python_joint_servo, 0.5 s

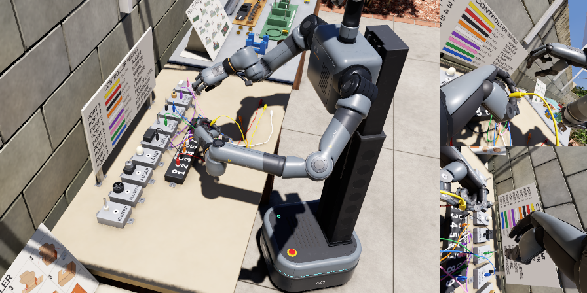R joints 37 19 -41 118 -8 -102 18, 567 -76 294, 33 -44 -83, 92 36 17, 25, tips 17 26 123, 25 68 124, 6 67 124, -13 40 67. L joints 34 40 -32 81 138 -60 -9, 549 29 208, -54 -83 -14, -81 56 -17, 0, tips 16 -34 107, 25 -55 109, 6 -45 64, -14 -43 56. Torso joints 743. Base. Camera 822 1434 1361, -16 -73 -66, -98 19 3
right.servo_j([0.654, 0.339, -0.711, 2.067, -0.137, -1.788, 0.312])
right.gripper.move(0.025)
right.move_thumb(0.017, 0.026, 0.123)
right.move_index(0.025, 0.068, 0.124)
right.move_middle(0.006, 0.067, 0.124)
right.move_ring(-0.013, 0.040, 0.067)
left.servo_j([0.586, 0.705, -0.550, 1.419, 2.417, -1.048, -0.159])
left.gripper.move(0.000)
left.move_thumb(0.016, -0.034, 0.107)
left.move_index(0.025, -0.055, 0.109)
left.move_middle(0.006, -0.045, 0.064)
left.move_ring(-0.014, -0.043, 0.056)
torso.move(0.743)
base.move(0.000, 0.000, 0.000)

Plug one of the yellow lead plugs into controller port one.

right.servo_j([0.696, 0.348, -0.741, 2.151, 0.042, -1.747, 0.079])
right.move_index(0.026, 0.068, 0.124)
right.move_middle(0.006, 0.068, 0.125)
left.servo_j([0.615, 0.510, -0.512, 1.282, 2.457, -1.125, -0.195])
left.move_thumb(0.020, -0.045, 0.102)
left.move_index(0.024, -0.046, 0.103)
left.move_ring(-0.013, -0.043, 0.057)
